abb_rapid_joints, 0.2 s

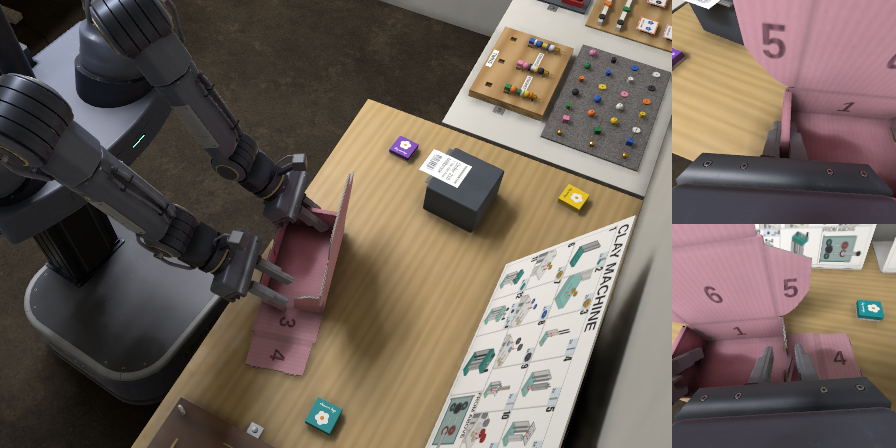R joints -13 60 -6 106 -2 -31 -16, 588 -38 847, 71 31 -63, 38 -93 -3, 30. L joints -41 74 -37 108 43 -24 6, 551 142 804, 65 25 -72, 36 -93 0, 9. Torso joints 542. Base. Camera 979 -473 1896, -31 47 -83, 84 54 0
T_ROB_R: MoveAbsJ [-13.1,59.8,-6.1,105.5,-1.5,-30.9,-16.3], vmax, fine, tool0;
T_ROB_R: g_MoveTo 30.3;
T_ROB_L: MoveAbsJ [-41.1,73.6,-36.6,107.5,42.7,-23.5,5.7], vmax, fine, tool0;
T_ROB_L: g_MoveTo 8.8;
Set_torso [541.9];
Set_base [0.0,0.0,0.0];

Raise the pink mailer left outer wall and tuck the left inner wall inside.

T_ROB_R: MoveAbsJ [0.6,51.9,4.9,105.6,-16.9,-15.2,-12.7], vmax, fine, tool0;
T_ROB_R: g_MoveTo 0.3;
T_ROB_L: MoveAbsJ [-41.1,74.2,-36.6,107.3,42.9,-24.2,5.9], vmax, fine, tool0;
T_ROB_L: g_MoveTo 0.0;
Set_base [-0.1,0.0,0.0];
